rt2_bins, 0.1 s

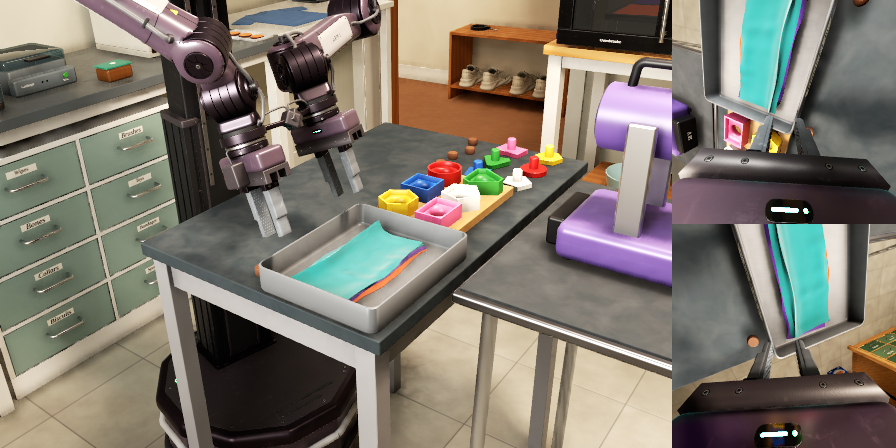R 485 -193 92, 34 7 -94, 93 10 35, 33. L 440 -21 92, 33 12 -94, -86 -37 -35, 31. Base. Camera 1307 -673 570, -72 52 -45, 60 80 -5

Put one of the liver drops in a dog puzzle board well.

0 126 127 128 129 131 115 180 126 129 128 125 129 141 177 128 128 128
